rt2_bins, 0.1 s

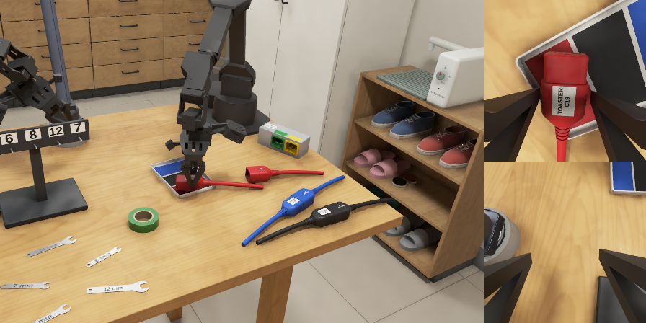R 151 -37 129, -10 53 -84, 98 19 0, 60. L 344 195 29, 3 1 -100, -90 44 -3, 45. Camera 1174 -227 619, -72 48 -50, 51 86 8

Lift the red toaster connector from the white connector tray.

0 128 128 128 128 128 128 23 128 128 128 127 128 128 123
